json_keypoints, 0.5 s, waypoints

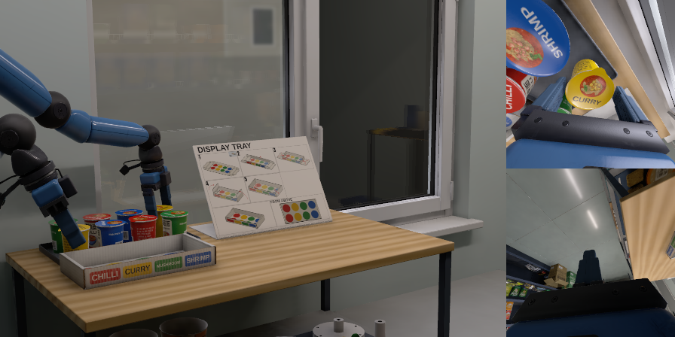R 346 -261 1023, 44 0 -90, 0 100 0, 0. L 626 505 904, 14 7 -99, 57 81 14, 88. Base. Camera 290 -1612 1357, 28 95 -16, 96 -29 -2
{"right": {"points": [294.1, -260.6, 1130.6, 346.4, -271.1, 1022.7, 346.4, -251.1, 1022.6]}, "left": {"points": [609.3, 496.6, 1022.5, 656.3, 549.0, 911.4, 595.1, 461.2, 896.6]}, "base": [0.0, 0.0, 0.000]}

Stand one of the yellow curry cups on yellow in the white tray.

{"right": {"points": [294.4, -260.5, 1130.6, 346.6, -271.0, 1022.6, 346.7, -250.8, 1022.6]}, "left": {"points": [609.3, 496.5, 1022.4, 652.3, 543.2, 910.2, 599.0, 466.8, 897.4]}, "base": [0.0, -0.1, 0.000]}
